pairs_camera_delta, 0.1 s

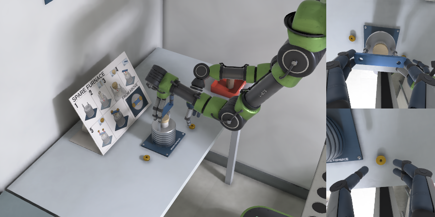R 138 46 2140, 0 76 65, 50 -56 66, 55, tips 0 -36 145, 12 35 146, -12 35 146. L 7 5 1995, -1 76 65, 49 -56 67, 106, tips 0 60 146, 12 -62 147, -12 -63 147. Base. Camera 1484, 1 -76 -65

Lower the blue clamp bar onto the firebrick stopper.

R: position x=+0 y=+0 z=+0 grip=+1 thumb thumb_x=+0 thumb_y=+1 thumb_z=+0 index index_x=+0 index_y=+0 index_z=+0 middle middle_x=+0 middle_y=+1 middle_z=+0 | L: position x=-4 y=+4 z=+6 rotation rx=-0.1 ry=+0.5 rz=+0.3 grip=-15 thumb thumb_x=+0 thumb_y=-25 thumb_z=+1 index index_x=+0 index_y=+23 index_z=+2 middle middle_x=+0 middle_y=+21 middle_z=+2 | base forward=+0 left=+0 turn_left=+0.0
